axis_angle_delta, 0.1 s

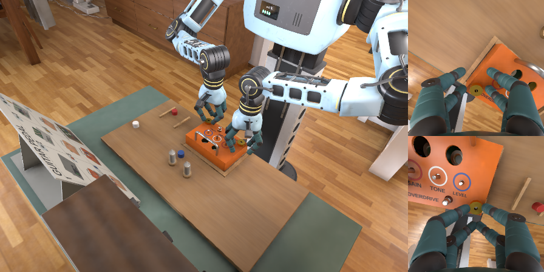R 343 -55 84, -4 -1 -100, 24 -97 0, 18, tips 18 -17 130, 19 17 130, -19 6 130, -19 -5 130. L 375 101 82, 7 4 -100, 59 -81 1, 35, tips 19 26 131, 19 -25 131, -19 -25 131, -19 25 131. Base. Camera 875 367 665, -54 -46 -71, -68 73 5

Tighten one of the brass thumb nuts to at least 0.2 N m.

right position: 0.0 0.0 -0.1; rotation: -0.04 0.19 -0.98 0.3; gripper: 2.4; thumb: 0.0 -0.4 0.0; index: 0.0 0.4 0.0; middle: 0.0 0.5 0.0; ring: 0.0 -0.5 0.0
left position: 0.0 0.0 -0.4; rotation: 0.99 0.09 0.09 0.7; gripper: 3.5; thumb: 0.0 0.0 0.0; index: 0.0 0.0 0.0; middle: 0.0 0.0 0.0; ring: 0.0 0.9 0.2
base: 0.0 0.0 0.0
